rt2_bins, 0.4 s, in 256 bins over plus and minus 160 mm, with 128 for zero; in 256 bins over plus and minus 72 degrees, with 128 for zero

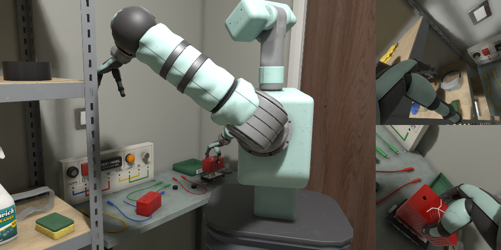R 230 -608 108, 0 0 -100, 86 -52 0, 49, tips 13 9 105, 18 71 105, 3 72 105. L 488 -23 479, 0 0 -100, -100 0 0, 81, tips 13 10 103, 18 -89 104, 3 -90 105. Base. Camera 36 862 564, 21 -96 -18, -98 -22 2

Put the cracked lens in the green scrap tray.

0 132 123 159 128 128 128 146 128 123 129 128 131 128 128 130 129 128 128 128 128 128 128 0 128 128 128 128 128 128 128 128 128 128 128 128
